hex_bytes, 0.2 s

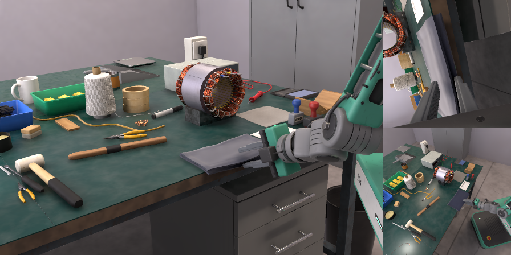R 119 422 964, -52 42 74, 25 91 -35, 28. Camera 1194, -1 33 94, 100 5 0

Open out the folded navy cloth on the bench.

7FA802813800800800BDF
